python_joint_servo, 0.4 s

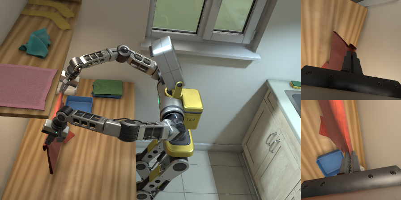R joints 111 14 -110 55 -80 71 -51, 652 -117 1079, 40 0 -91, 91 0 40, 4. L joints 118 30 -125 59 -69 64 113, 652 272 1080, 41 0 -91, 91 0 41, 4. Torso joints 410. Base. Camera 371 1259 2226, -13 -76 -64, -99 5 14
right.servo_j([1.934, 0.244, -1.928, 0.953, -1.391, 1.240, -0.883])
right.gripper.move(0.004)
left.servo_j([2.055, 0.528, -2.174, 1.030, -1.199, 1.115, 1.972])
left.gripper.move(0.004)
torso.move(0.410)
base.move(0.000, 0.000, 0.000)

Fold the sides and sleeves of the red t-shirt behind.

right.servo_j([1.966, 0.240, -1.937, 0.950, -1.477, 1.132, -0.850])
right.gripper.move(0.001)
left.servo_j([2.080, 0.535, -2.169, 1.040, -1.269, 0.989, 2.010])
left.gripper.move(0.002)
